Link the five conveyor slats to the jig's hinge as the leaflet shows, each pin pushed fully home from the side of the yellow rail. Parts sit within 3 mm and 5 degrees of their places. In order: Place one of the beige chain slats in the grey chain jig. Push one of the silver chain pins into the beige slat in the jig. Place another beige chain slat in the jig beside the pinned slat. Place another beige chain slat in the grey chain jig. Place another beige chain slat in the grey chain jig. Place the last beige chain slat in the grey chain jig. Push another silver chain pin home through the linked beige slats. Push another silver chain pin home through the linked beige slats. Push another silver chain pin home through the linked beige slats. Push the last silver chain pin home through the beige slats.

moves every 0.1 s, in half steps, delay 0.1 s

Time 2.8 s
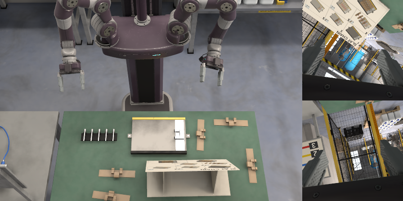C560 R399863479509552415600492506094e407766538 L570876496488537408590543506094e581786550

hold
B497504499
B489513497
B479525495
B470535493
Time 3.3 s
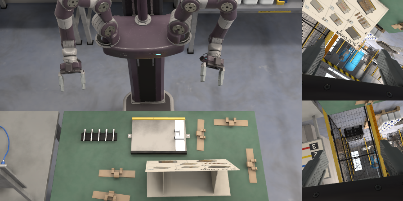C560 R403864485508553415600492505094e412766543 L575876500487538408590542505094e587786554

L513500512 B466540492
B467539493
R498500499 B472533494
B480523495
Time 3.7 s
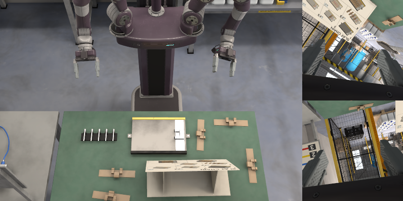C560 R419862502506552415600493503094e427766559 L591876514485537408590544503094e602786565

B491511497
hold
hold
hold
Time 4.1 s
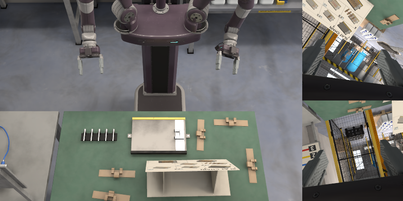C560 R418864502506553415600492502094e429766561 L591876513485537408590543502094e604786567

hold
hold
hold
hold
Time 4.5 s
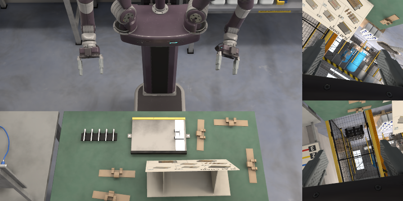C560 R420863503506552415600493502094e430766561 L592876514485537408590543502094e605786567

hold
hold
hold
R502504501e500506500 L502506501e500506500
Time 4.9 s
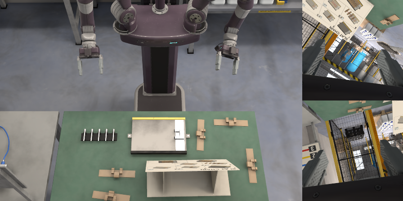C560 R419863503506552415600492502094e430766561 L592876514485537408590543502094e604786567

R502516501e500518500 L502516501e500518500
R500530500e502532501 L499530502e500530500
R497542500e498542499 L497542500e500542500
R497552500e492550497 L498552499e504552498
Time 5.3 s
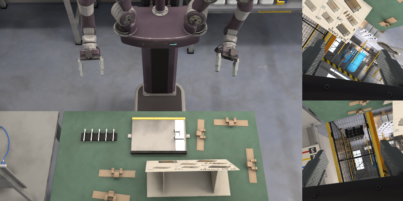C560 R419870503506552415600492502094e429772561 L592882514485537408590543502094e605793567

R500552500e494552495 L500552500e506554499
R500550500e497550498 L500548500e503550500
R502546501e500546500 L500546500e500546500
R500542500e502544501 L500542500e500544500
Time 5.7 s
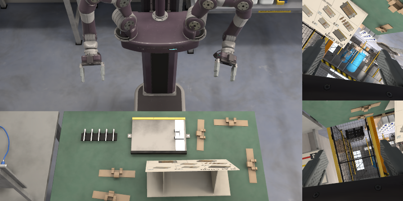C560 R419881503506552415600492502094e428783560 L592894514485537408590543502094e606804567

R500542500e500544500 L500542500e500544500
R499540502e502542501 L499540502e499540502
R499540502e502542501 L499540502e499540502
R500540500e502540501 L500540500e500540500
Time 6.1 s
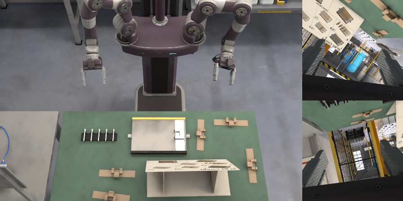C560 R419890503506552415600492502094e428792561 L592903514485537408590543502094e606813567

R500542500e500542500 L500542500e500544500
R500538500e503540502 L500538500e497538500
R500526500e511530505 L500526500e490526503
R499514502e508516506 L500512500
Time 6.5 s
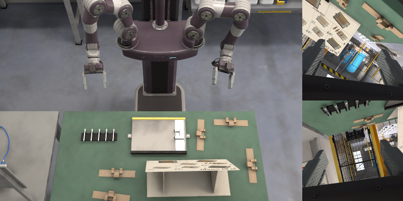C560 R419898503506552415600492502094e429800561 L592911514485537408590543503094e605821567

R499504502
L499500502
hold
hold
